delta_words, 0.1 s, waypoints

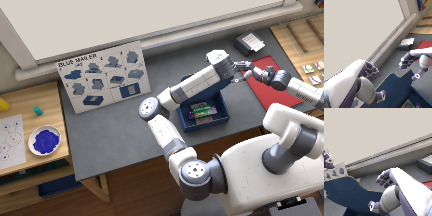R 331 1127 754, -88 47 -10, -12 -2 99, 53, tips 15 12 124, 21 80 125, 4 81 125, -13 81 122, -27 82 109. L 238 1007 710, 0 99 11, -2 11 -99, 41, tips 15 -19 124, 21 -75 125, 4 -75 125, -12 -75 122, -27 -77 110. Base. Camera 1349, 0 89 46, 100 0 0

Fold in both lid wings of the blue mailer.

R left 30 down 16 near 3 tipaway 0 close 13t500506500i500492500m500492500r500492500l500491500 L right 0 tipaway 0 open 1t500500500i500500500m500500500r500499500l500500500 B500500500
